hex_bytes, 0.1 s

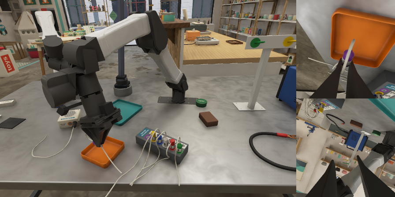R -192 238 541, 93 33 -18, -4 56 83, 36. L -157 326 366, 24 94 -24, 51 9 86, 12. Camera 1188, -2 46 89, 100 4 0

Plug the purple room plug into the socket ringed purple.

84875A83882F7A67C686077B84570D7E58F283CF7E
